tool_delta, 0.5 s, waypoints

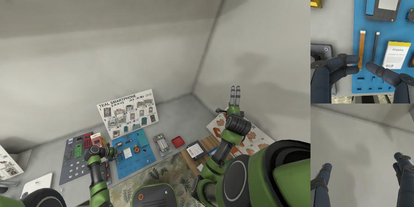R 470 433 457, 34 -19 92, -33 -94 -8, 126, tips 0 -75 146, 12 74 147, -12 74 147. L -317 915 254, 9 100 4, 91 -10 41, 10, tips 0 14 129, 12 -13 131, -12 -12 130. Base. Camera 1707, 0 73 68, 100 0 0

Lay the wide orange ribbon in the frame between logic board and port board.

R499500500500500500500t500500500i500500500m500500500 L507497508500501499501t500500500i500500500m500500500 B500500500
